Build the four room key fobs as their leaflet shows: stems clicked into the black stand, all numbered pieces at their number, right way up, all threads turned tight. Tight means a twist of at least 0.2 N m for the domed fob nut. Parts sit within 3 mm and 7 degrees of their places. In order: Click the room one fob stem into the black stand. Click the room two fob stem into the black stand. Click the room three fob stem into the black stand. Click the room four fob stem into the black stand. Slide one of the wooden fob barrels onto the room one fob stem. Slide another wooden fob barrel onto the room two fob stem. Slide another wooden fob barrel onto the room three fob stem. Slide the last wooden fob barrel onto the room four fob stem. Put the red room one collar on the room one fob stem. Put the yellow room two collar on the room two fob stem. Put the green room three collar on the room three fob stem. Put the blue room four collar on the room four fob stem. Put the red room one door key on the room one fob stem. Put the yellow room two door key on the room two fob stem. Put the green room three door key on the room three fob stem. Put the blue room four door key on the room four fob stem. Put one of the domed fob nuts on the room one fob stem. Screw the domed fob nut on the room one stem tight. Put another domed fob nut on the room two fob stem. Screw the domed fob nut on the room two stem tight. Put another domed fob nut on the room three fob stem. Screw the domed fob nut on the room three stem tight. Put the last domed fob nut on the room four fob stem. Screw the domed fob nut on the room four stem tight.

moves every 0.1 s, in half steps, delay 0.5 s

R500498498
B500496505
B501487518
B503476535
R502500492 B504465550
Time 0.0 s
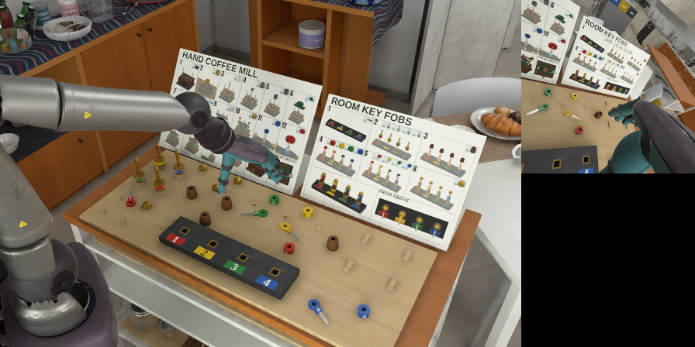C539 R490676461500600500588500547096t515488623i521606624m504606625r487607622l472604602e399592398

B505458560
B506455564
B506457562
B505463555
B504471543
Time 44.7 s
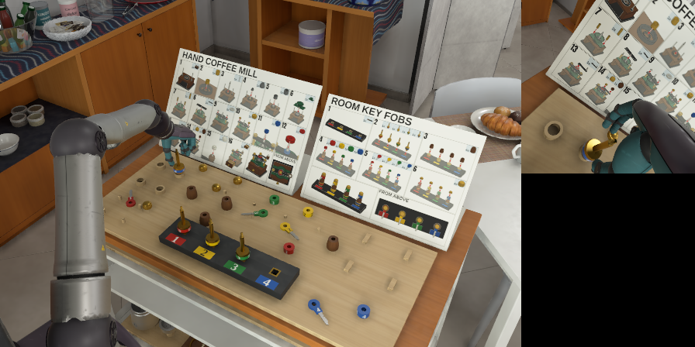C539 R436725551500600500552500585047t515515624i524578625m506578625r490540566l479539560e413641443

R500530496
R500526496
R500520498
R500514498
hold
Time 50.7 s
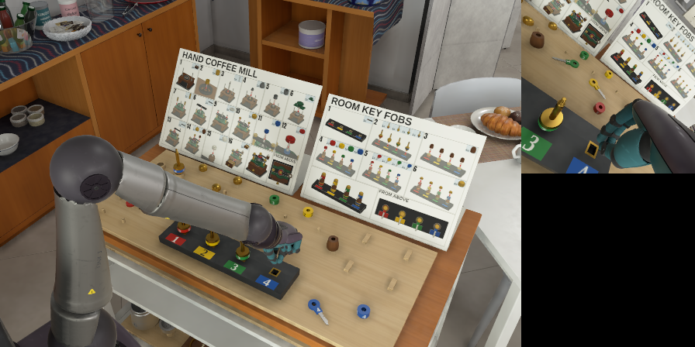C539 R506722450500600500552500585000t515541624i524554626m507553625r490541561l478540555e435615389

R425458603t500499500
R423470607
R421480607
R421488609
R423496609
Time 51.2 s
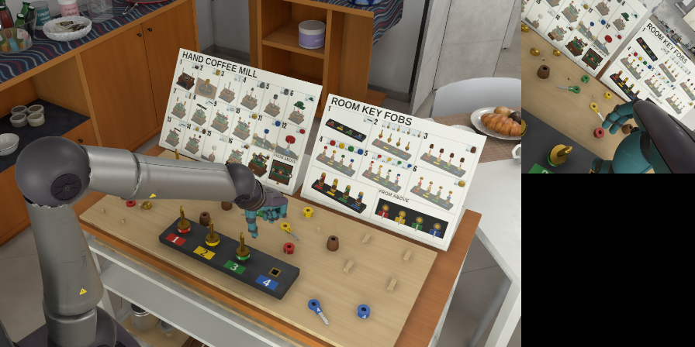C539 R495706465500600500552500585046t515516624i524578625m507577626r490540566l479539559e426613387

R423502609
R423506609
R421510609e489520578
R421514607e482524581
R421516607
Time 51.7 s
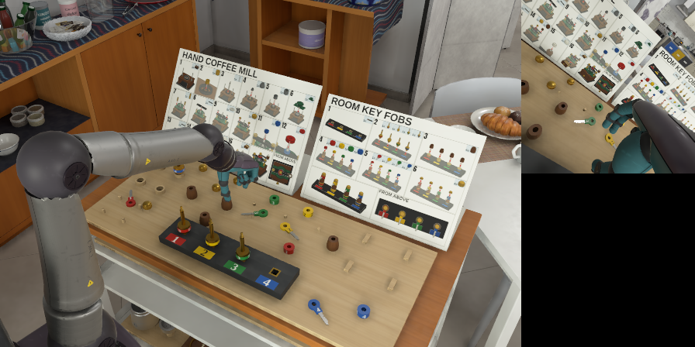C539 R479701488500600500552500585047t515516624i524578625m507578626r490540566l479539559e426614394

R423518605
R423520607
R423524605
R423526607502498500500
R425526605
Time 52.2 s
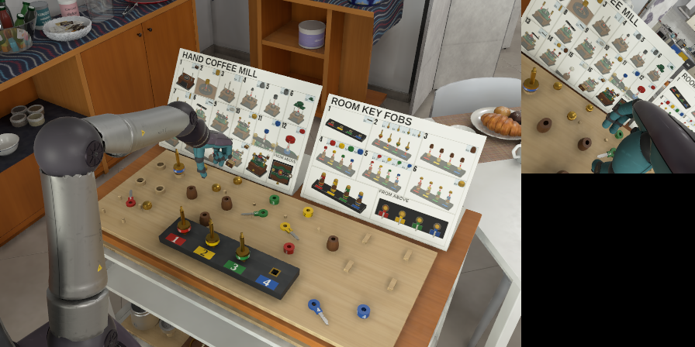C539 R462703513500600500552500585047t515516624i524578625m507578626r490540566l479539559e425619411

R428528599
R440534577
R460542552
R479552527
R492558510
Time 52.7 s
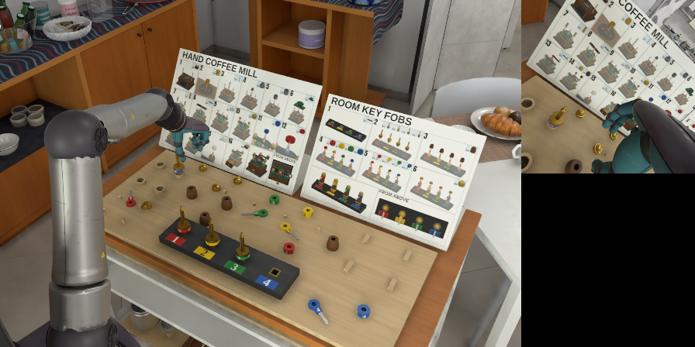C539 R445708536500600500552500586047t515516624i524578625m507578626r490540566l479539559e419629430

R498554502
R500544498
R500528498
hold
hold
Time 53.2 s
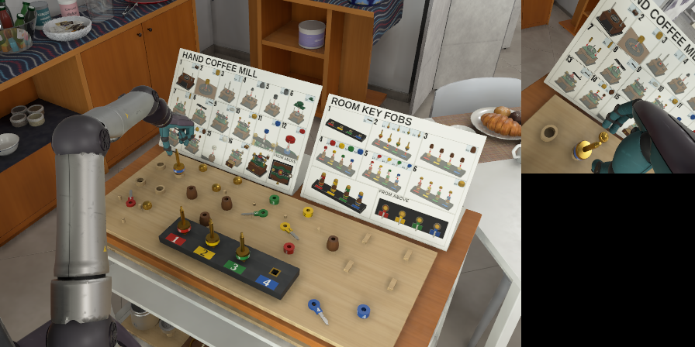C539 R435717550500600500551500586047t515516624i524578625m507578626r490540566l479539559e416638441

hold
hold
hold
R500496496
hold
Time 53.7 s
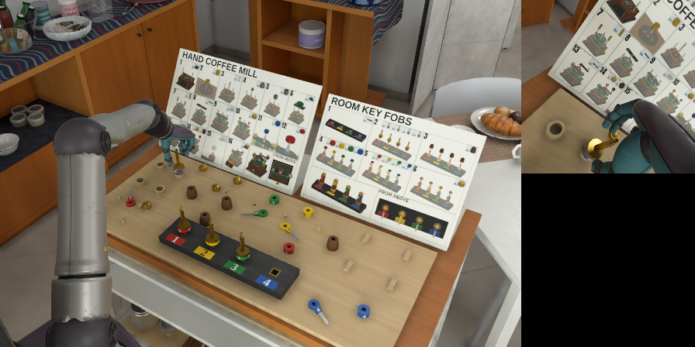C539 R435725551500600500551500586047t515516624i524578625m507578626r490540566l479539559e415640443

hold
R502498496
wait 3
R500508496
R500518496
R500528496
R502532498
R502530498
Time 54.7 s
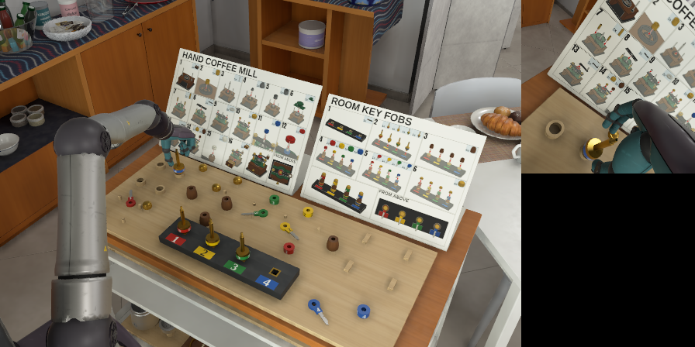C539 R435725550500600500551500586047t515516624i524578625m507578626r490540566l479539559e415640443

R502528498
R500520498
R500514498
hold
hold
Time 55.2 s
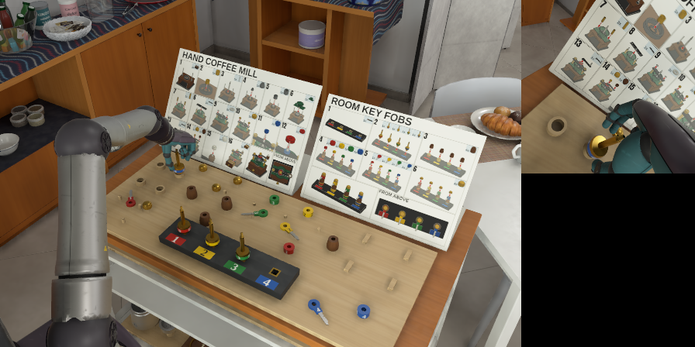C539 R435731550500600500551500586047t515516624i524578625m507578626r490540566l479539559e415642444

hold
hold
Rt500505500i500495500m500494500
hold
Rt500505500m500494500
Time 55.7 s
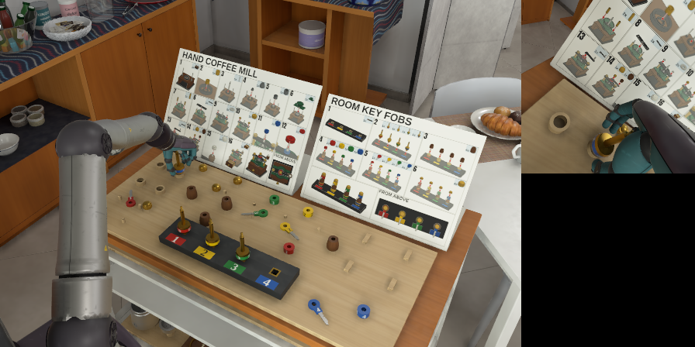C539 R436734550500600500551500586047t515516624i524578625m507578626r490540566l479539559e414643446

Rt500505500i500495500m500494500
Rm500494500
Rt500499500i500496500m500494500
Ri500496500m500494500
Ri500496501m500494500
Ri500496500m500500499
Ri500495500
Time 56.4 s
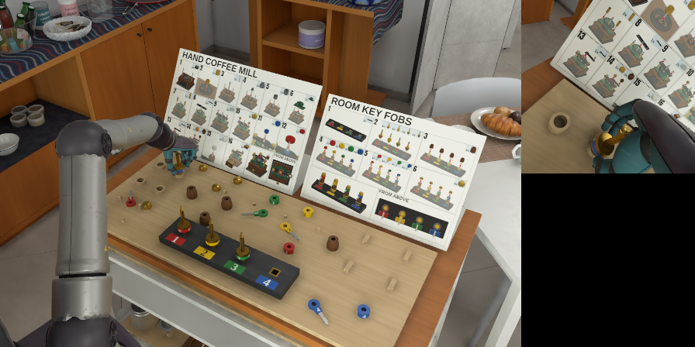C539 R435734550500600500551500586034t515521625i524571625m507569626r490540566l479539559e414643446

Rt500501500i500493500
Rt500505499i499498499m500497499
Rt501513498i499495498m499494499r500501498l500500499
Rt502520496i498492497m499491498r500500497l501500497
R500490496t502517496
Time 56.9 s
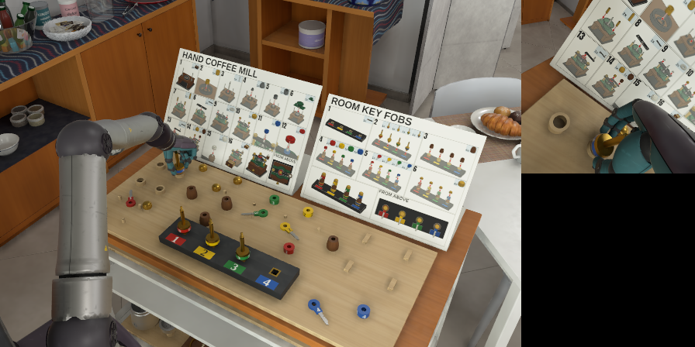C539 R436734550500600500551500586031t515519625i524566626m507564626r490540566l479539559e414643446

R500476496t501513498i499493498m500494498r500500497
R504454492i499492498r500500497l501500497
R511432482
R526422459t501514497r499500497
R545424432t501516496i499491497m500493497r499500497l500500498
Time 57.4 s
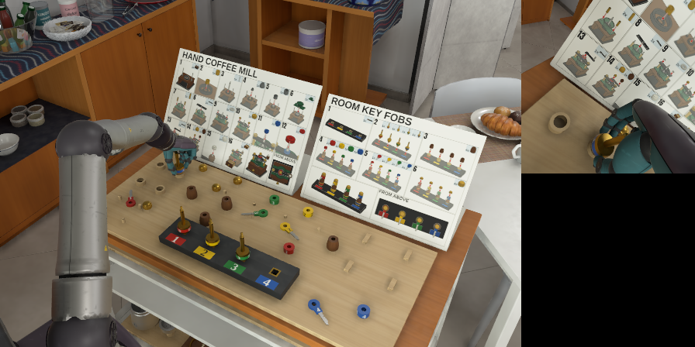C539 R436734550500600500551500586027t515522624i524565626m506563625r491540564l479539558e414643445

R562434409t501518496i498490497m500492497
R571442397t501518495m500491496r500501498l500501498
R573452391498500500500
R573458391l500501499
R573462389
